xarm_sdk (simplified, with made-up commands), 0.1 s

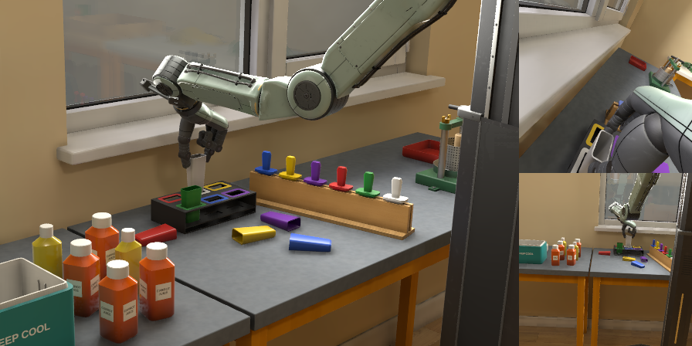R 259 -624 141, 2 -19 -98, -97 -24 3, 27, tips 19 23 149, 20 85 150, 8 54 76, -13 51 67. Base. Camera 1183 1103 702, -51 -81 -29, -85 53 3
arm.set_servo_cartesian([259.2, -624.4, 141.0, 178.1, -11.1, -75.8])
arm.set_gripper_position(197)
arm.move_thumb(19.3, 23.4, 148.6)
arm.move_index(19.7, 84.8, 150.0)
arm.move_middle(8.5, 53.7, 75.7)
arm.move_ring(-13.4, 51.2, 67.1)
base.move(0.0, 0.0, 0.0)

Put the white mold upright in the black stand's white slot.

arm.set_servo_cartesian([259.0, -623.2, 117.8, 178.0, -11.2, -75.7])
arm.set_gripper_position(87)
arm.move_thumb(19.4, 31.1, 147.6)
arm.move_index(20.5, 77.5, 148.9)
arm.move_middle(8.5, 53.5, 76.1)
arm.move_ring(-13.4, 51.3, 67.1)
base.move(0.1, 0.0, 0.0)
